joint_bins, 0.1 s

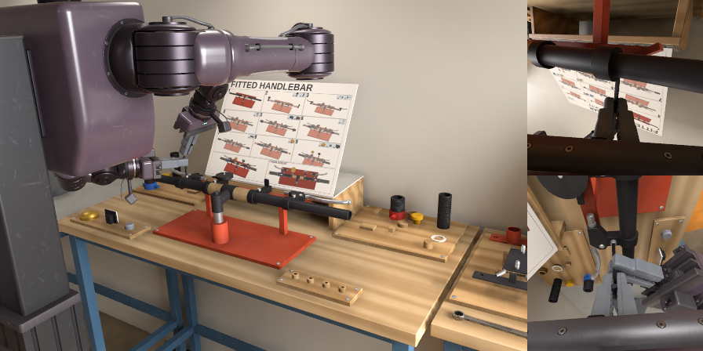R joints 87 21 -93 100 -55 1 79, 460 114 197, 1 53 -85, -100 2 0, 5. L joints 49 64 -120 121 60 -7 44, 454 124 163, 85 -51 -9, 51 86 0, 4. Torso joints 806. Base. Camera -479 -784 545, 78 54 -32, 55 -83 -5

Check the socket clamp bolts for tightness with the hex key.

128 128 128 128 128 128 128 1 128 128 128 128 128 128 128 61 128 128 128 128
